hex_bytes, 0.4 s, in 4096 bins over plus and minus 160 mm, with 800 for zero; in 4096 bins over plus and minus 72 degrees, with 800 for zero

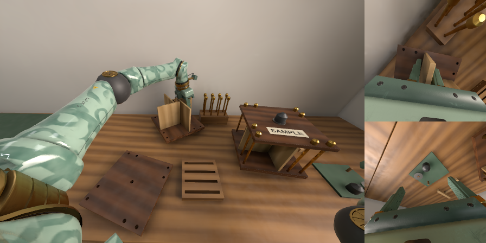R 582 312 172, 20 94 27, -81 1 59, 110. L 28 339 591, 20 97 12, 49 0 -87, 22. Base. Head 36 37. Camera 1214, 0 60 80, 100 0 0

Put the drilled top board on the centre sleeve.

80080080080080080000086F8036337F98037FECDD800800800800800
